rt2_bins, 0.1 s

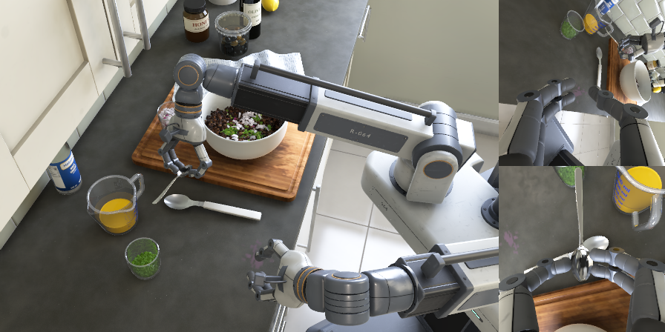R 554 -414 1017, 28 31 -91, 51 -85 -13, 22, tips 0 -21 129, 12 17 130, -12 19 131. L 540 -76 1103, 18 -74 -65, -50 -63 59, 18, tips 0 18 145, 12 -17 147, -12 -17 147. Camera 788 359 1979, -30 -57 -76, -89 46 0

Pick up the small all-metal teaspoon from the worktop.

0 125 141 131 142 127 119 241 128 128 128 128 128 128 128 128 128 132 111 131 129 141 146 218 128 128 128 128 128 128 128 128 128
